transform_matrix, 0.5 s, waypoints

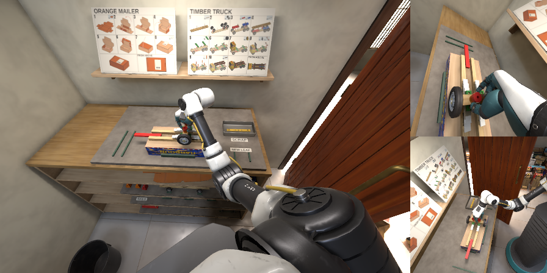R 573 -253 187, 0 -1 -100, 92 40 0, 16, tips 15 24 124, 15 69 125, 7 43 73, -10 40 66, -21 39 59. Base. Head -33 46. Camera 60 -47 689, 59 -37 -72, -54 -84 0
matrix: -0.398 0.917 0.002 0.573 0.917 0.398 -0.011 -0.253 -0.011 -0.003 -1.000 0.187; gripper: 0.016; thumb: 0.015 0.024 0.124; index: 0.015 0.069 0.125; middle: 0.007 0.043 0.073; ring: -0.010 0.040 0.066; little: -0.021 0.039 0.059
base: 0.000 0.000 0.000
head: -0.567 0.800

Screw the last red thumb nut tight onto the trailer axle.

matrix: -0.926 0.379 -0.002 0.572 0.379 0.926 0.004 -0.251 0.003 0.003 -1.000 0.187; gripper: 0.000; thumb: 0.015 0.032 0.123; index: 0.016 0.060 0.124; ring: -0.010 0.040 0.065; little: -0.021 0.039 0.058
